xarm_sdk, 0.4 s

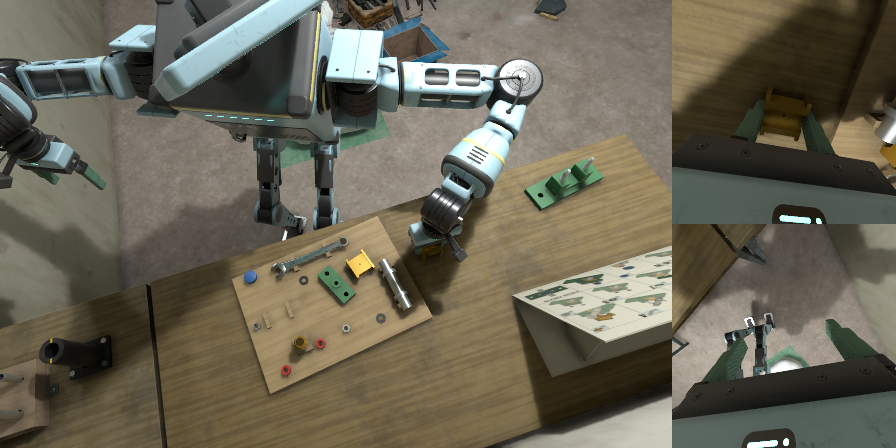R 353 -356 247, 0 0 -100, 0 -100 0, 110. L 316 460 17, 0 0 -100, 42 -91 0, 51. Base. Camera 705 358 973, -40 -14 -91, -16 98 -8
right.set_servo_cartesian([353.0, -355.5, 247.3, -180.0, -0.3, -0.1])
right.set_gripper_position(850)
left.set_servo_cartesian([316.0, 460.5, 16.9, 179.9, -0.2, 24.8])
left.set_gripper_position(391)
base.move(0.0, 0.0, 0.0)

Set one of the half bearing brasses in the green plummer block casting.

left.set_servo_cartesian([315.1, 461.3, 64.4, 179.9, -0.2, 24.9])
left.set_gripper_position(322)
base.move(0.0, 0.2, 0.0)
